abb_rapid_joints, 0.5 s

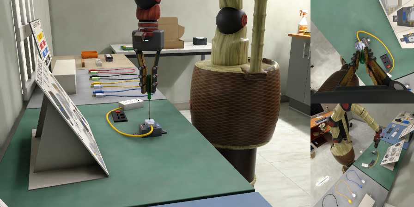R joints -50 11 32 92 0 45 156, 386 421 165, 0 0 -100, 96 -28 0, 15. Torso joints 241. Base. Camera 377 1470 419, -1 -96 -29, -100 1 -1
MoveAbsJ [-49.7,10.6,32.2,92.1,0.3,44.8,155.9], vmax, fine, tool0;
g_MoveTo 15.4;
Set_torso [240.6];
Set_base [0.0,0.0,0.0];

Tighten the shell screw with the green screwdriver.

MoveAbsJ [-50.0,10.4,32.2,92.3,0.0,45.1,92.4], vmax, fine, tool0;
g_MoveTo 6.9;
Set_base [0.0,-0.1,0.0];
